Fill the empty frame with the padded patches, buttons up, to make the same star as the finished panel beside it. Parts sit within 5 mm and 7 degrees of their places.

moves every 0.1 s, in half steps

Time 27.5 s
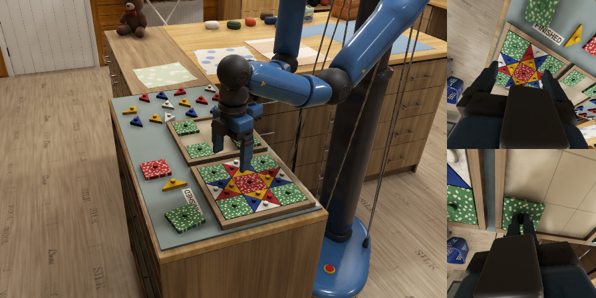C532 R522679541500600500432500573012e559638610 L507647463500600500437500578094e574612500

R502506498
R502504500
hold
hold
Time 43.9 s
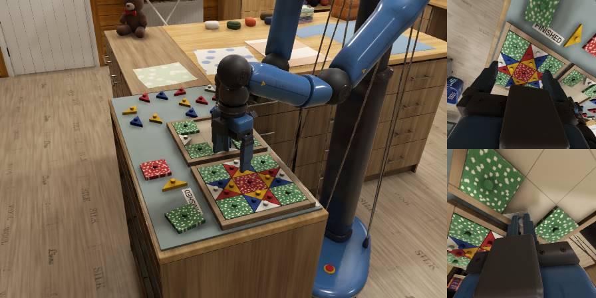C532 R505680528500600500537500593013e548635594 L507647463500600500437500578094e574612500

hold
R500500500500500500500
R500500500500500500511
hold
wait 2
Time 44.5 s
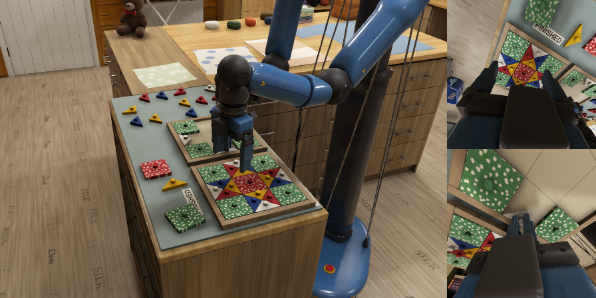C532 R505680528500600500538500592013e548635594 L507647463500600500437500578094e574612500

hold
hold
R502498500
R502486500
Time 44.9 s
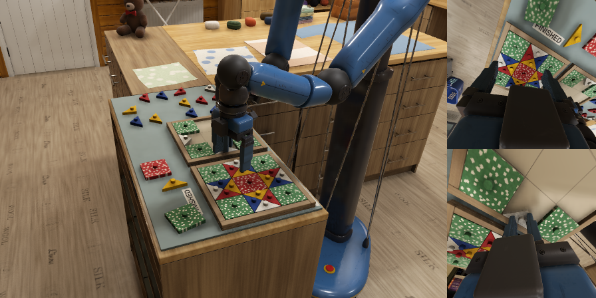C532 R505679528500600500538500592024e548635594 L507647463500600500437500578094e574612500

R500474500
R491470505
R480474511
R457482527500496500500
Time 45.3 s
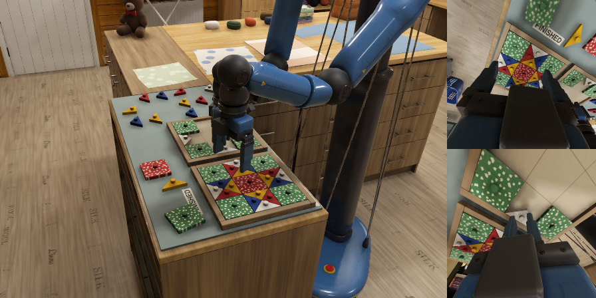C532 R502674530500600500538500593024e547635593 L507647463500600500437500578094e574612500

R430492543500494500500
R410498556500494500500
R398500562500492500500
R396500562502492500500
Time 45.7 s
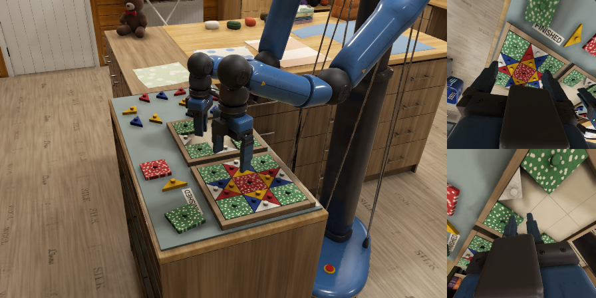C532 R482673542500600500532500595024e540634594 L507647463500600500437500578094e574612500

R398500562502492500500
R396500562500492502500
R396500562500492502500
R398498562502492500500
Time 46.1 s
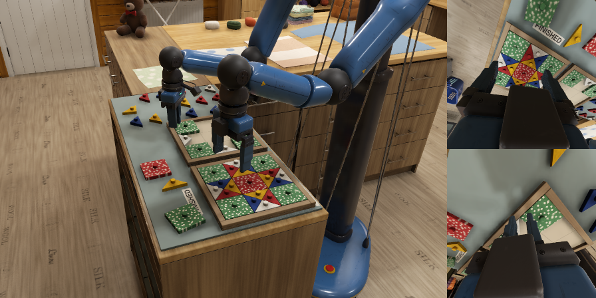C532 R459673556501600500526500596024e529630595 L507647463500600500437500578094e574612500

R396498564502492500500
R396500564500492502500
R396500562500492502500
R403500559500492502500
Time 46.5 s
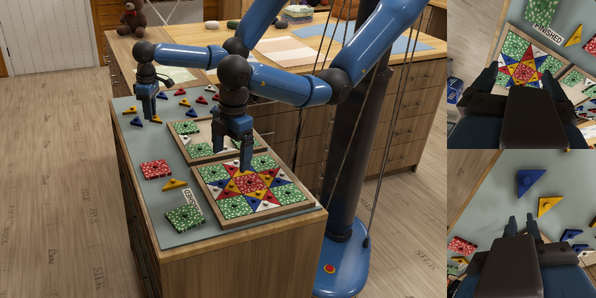C532 R439674568501600500521500598024e513622597 L507647463500600500437500578094e574612500

R412500552502492502500
R437500538
R462498520500498500500
R485498508500498500500
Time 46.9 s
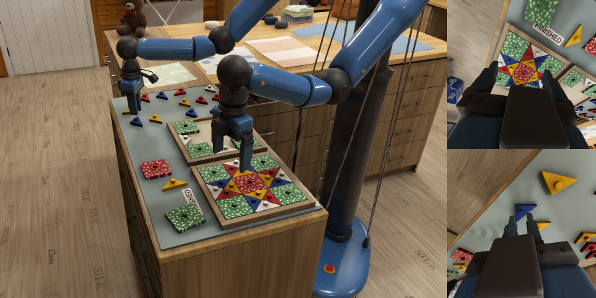C532 R424674577501600500517500598024e501613598 L507647463500600500437500578094e574612500

R496498501
hold
hold
hold
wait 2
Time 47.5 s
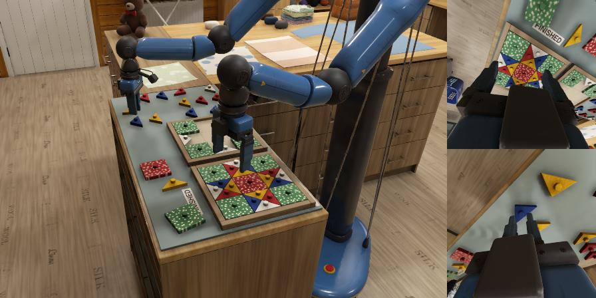C532 R424674577500600500517500599024e500613598 L507647463500600500437500578094e574612500

R502514498
R502530498
R500534498500500502500
R498528498
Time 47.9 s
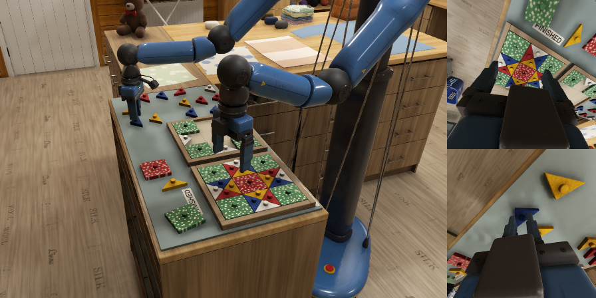C532 R424680577500600500517500599024e500613598 L507647463500600500437500578094e574612500

R500518500
R500508500
R502504500
hold
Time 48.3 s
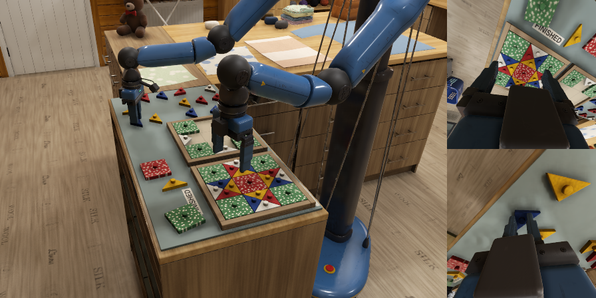C532 R424682577500600500517500599024e500613598 L507647463500600500437500578094e574612500

hold
hold
R500498500500500500477
hold
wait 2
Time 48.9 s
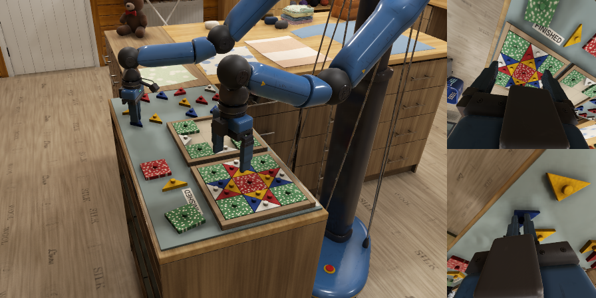C532 R424682577500600500517500599013e500613598 L507647463500600500437500578094e574612500

hold
hold
R500498500
R500482500
R502464498
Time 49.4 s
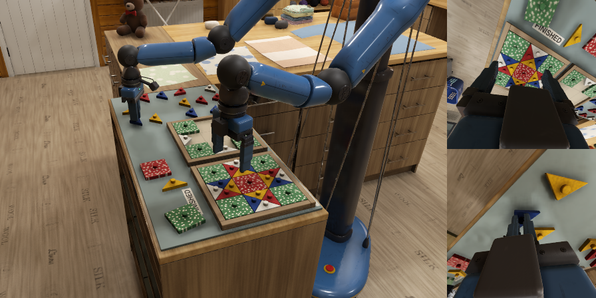C532 R424679577499600500517500599012e501613598 L507647463500600500437500578094e574612500

R511460496500494500500
R524464490500482500500
R551478476500458500500
R579490463500434500500
